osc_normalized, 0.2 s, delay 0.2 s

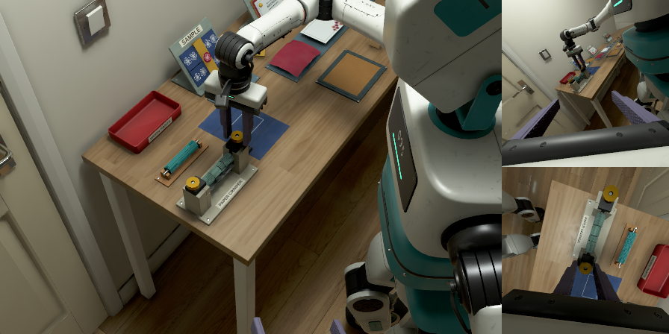R 432 -265 937, 0 0 -100, 90 -43 0, 39. L 317 251 1059, 23 -90 -37, -95 -12 -30, 128. Base. Camera 384 616 1956, 1 -61 -79, -100 -2 0

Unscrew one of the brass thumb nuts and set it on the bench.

[-0.002, -0.001, -0.002, 0.000, 0.000, -0.691, 0.39, 0.000, 0.000, 0.000, 0.000, 0.000, 0.000, -1.00, 0.000, 0.000, 0.000]
